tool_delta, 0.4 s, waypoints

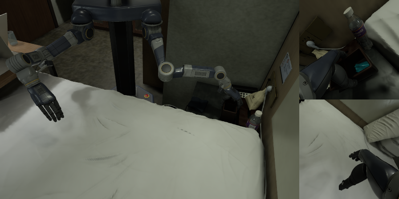R -423 656 631, 0 100 0, 76 0 -65, 96, tips 15 -10 124, 21 103 125, 4 104 125, -13 103 122, -28 102 103. L 501 868 881, 0 100 0, -93 -1 36, 73, tips 15 -4 124, 24 -91 125, 6 -92 125, -10 -42 56, -22 -42 51. Base. Camera 1481, 1 68 73, 100 -1 0

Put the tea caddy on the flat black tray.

R500500500500500500500t500499499i500500500m500500501r500500500l500500500 L498494554500500500485t501478499i499511500m500511499r500500500l501501501 B500500500
